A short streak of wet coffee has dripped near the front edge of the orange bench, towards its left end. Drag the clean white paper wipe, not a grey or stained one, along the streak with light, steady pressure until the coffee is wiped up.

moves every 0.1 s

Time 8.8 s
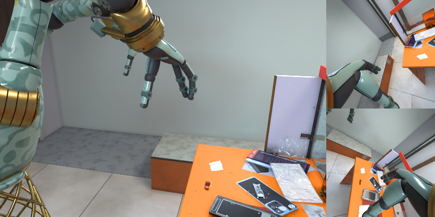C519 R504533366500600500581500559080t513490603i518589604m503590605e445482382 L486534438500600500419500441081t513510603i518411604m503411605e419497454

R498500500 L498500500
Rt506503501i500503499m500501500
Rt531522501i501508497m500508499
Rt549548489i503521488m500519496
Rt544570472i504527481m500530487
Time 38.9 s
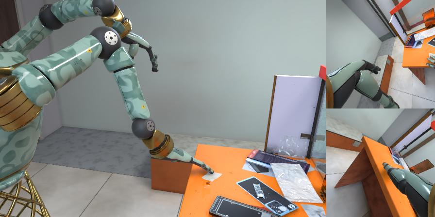C519 R513603403501600500596499528025t547587563i522621581m503629585e469511400 L486534438500600500419500441081t513510603i518411604m503411605e419497454

R499501501m503497504
hold
hold
Rm503497504
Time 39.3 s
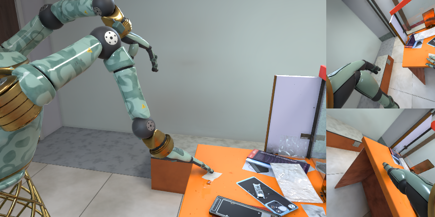C519 R513603403501600500596499528025t547587563i522621581m503629585e469511400 L486534438500600500419500441081t513510603i518411604m503411605e419497454

R499498500
R499491500
R498487499m503499501
R496487498m500501498
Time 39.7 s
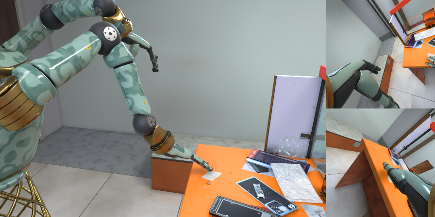C519 R513600403500600500596500528024t547587563i522621581m506627589e468508398 L486534439500600499419500441081t513510603i518411604m503411605e419497454

R492491494m498503496
R487496489m497503497
R487502488
R491508492
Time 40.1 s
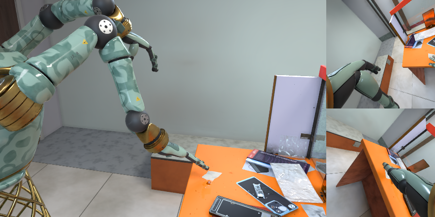C519 R509598399500600500596500528025t547587563i522621581m504629586e467505398 L486534438500600500419500441081t513510603i518411604m503411605e419497454

R495511496m500502497
R498511499m500501499
R499508500m500499500
Rm500499501
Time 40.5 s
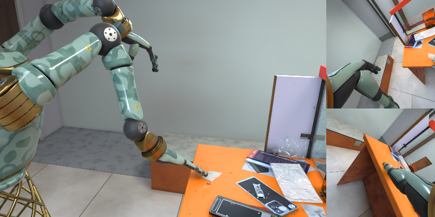C519 R508603398500600500596500528026t547587563i522621581m503630585e469509399 L486534438500600500419500441081t513510603i518411604m503411605e419497454

hold
hold
R499501500
R499504500
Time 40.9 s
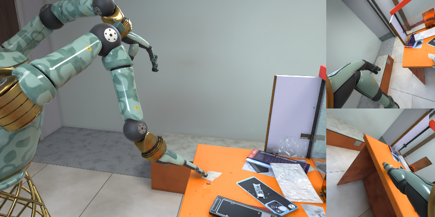C519 R508603398500600500596500528025t547587563i522621581m503630585e469510399 L486534438500600500419500441081t513510603i518411604m503411605e419497454

R499504499
R501502499m500498502
R503501498
R504501497m500497503
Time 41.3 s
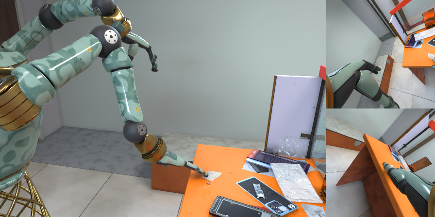C519 R509604398501600500596499528026t547587563i522621581m505630584e469510399 L486534439500600499419500441081t513510603i518411604m503411605e419497454

R504502497m499497503
R503502496m498497504
R502502495
R502502494
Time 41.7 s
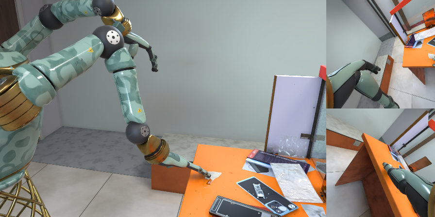C519 R511604396501600500596499529026t547587563i522621581m506630584e471511398 L486534439500600499419500441081t513510603i518411604m503411605e419497454

R501502494m497496505
R499502493m496495505
R497502493m496495506
R497502493m495494506
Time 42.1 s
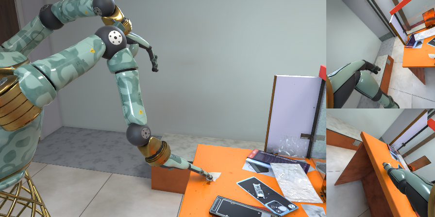C519 R511604394501600500596499529026t547587563i522621581m505631583e472511396 L486534439500600499419500441081t513510603i518411604m503411605e419497454

R497502494m495494507
R497503494
R496503493m496493508
R496502493m495493508
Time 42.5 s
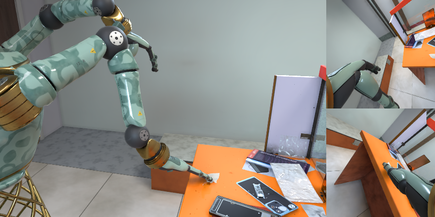C519 R511604392501600500596499529026t547587563i522621581m504631583e473511396 L486534439500600499419500441081t513510603i518411604m503411605e419497454

R497502493
R497503493
R497503493
R496502493m496492508
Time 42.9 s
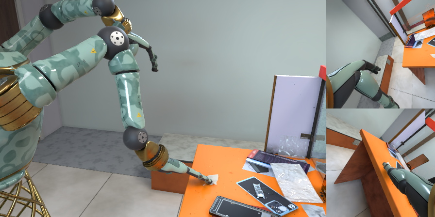C519 R510604390502600500596498529026t547587563i522621581m504631583e474511395 L486534439500600499419500441081t513510603i518411604m503411605e419497454

R496503493
R497503493m496491509
R496503493m496489511
R496503493
